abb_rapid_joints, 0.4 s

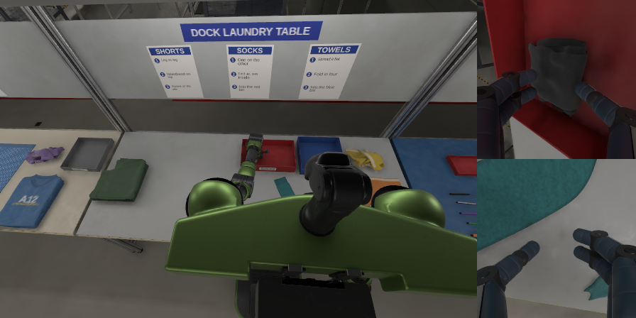R joints -18 -22 119 25 -104 74, 300 -137 57, 16 -19 -97, 60 -76 25, 40, tips 0 -29 145, 12 28 146, -12 28 146. L joints -9 35 49 1 -91 9, 721 127 68, 54 0 -84, -84 -1 -54, 46, tips 0 32 146, 12 -31 147, -12 -31 147. Torso joints 712. Base. Camera -109 122 1248, 55 8 -83, 8 -100 -5
T_ROB_R: MoveAbsJ [-18.2,-22.5,118.6,24.6,-103.9,74.2], vmax, fine, tool0;
T_ROB_R: g_MoveTo 39.6;
T_ROB_R: Set_thumb [0.0,-29.0,145.4];
T_ROB_R: Set_index [11.5,27.6,146.4];
T_ROB_R: Set_middle [-11.5,27.8,146.3];
T_ROB_L: MoveAbsJ [-9.2,35.2,48.7,1.2,-90.8,9.5], vmax, fine, tool0;
T_ROB_L: g_MoveTo 45.6;
T_ROB_L: Set_thumb [0.0,31.8,145.7];
T_ROB_L: Set_index [11.5,-30.9,146.5];
T_ROB_L: Set_middle [-11.5,-30.8,146.6];
Set_torso [711.9];
Set_base [0.0,0.0,0.0];

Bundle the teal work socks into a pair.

T_ROB_R: MoveAbsJ [-14.5,-23.5,120.1,27.2,-103.3,78.3], vmax, fine, tool0;
T_ROB_R: g_MoveTo 39.8;
T_ROB_R: Set_thumb [0.0,-28.6,145.3];
T_ROB_R: Set_index [11.5,27.3,146.3];
T_ROB_R: Set_middle [-11.5,27.8,146.7];
T_ROB_L: MoveAbsJ [-12.1,28.4,70.9,3.4,-106.5,24.8], vmax, fine, tool0;
T_ROB_L: g_MoveTo 45.2;
T_ROB_L: Set_thumb [0.0,31.6,145.7];
T_ROB_L: Set_index [11.5,-30.8,146.6];
T_ROB_L: Set_middle [-11.5,-30.6,146.5];
Set_base [0.0,0.2,0.0];
